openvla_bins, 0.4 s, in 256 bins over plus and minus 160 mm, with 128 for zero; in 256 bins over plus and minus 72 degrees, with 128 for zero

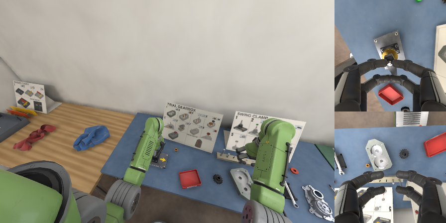R 408 255 613, 0 74 67, -97 -16 18, 22, tips 18 -19 131, 18 19 130, -18 19 130, -18 -19 131. L -65 256 766, 0 74 67, 55 -56 62, 7, tips 18 10 130, 18 -13 131, -18 -6 129, -18 6 129. Base. Camera 831, 0 -74 -67

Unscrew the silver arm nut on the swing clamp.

128 128 128 128 128 128 44 128 128 128 128 128 128 128 128 128 128 128 128 129 120 136 128 66 72 0 128 128 128 128 128 128 128 128 128 128 128 128 128 128 128
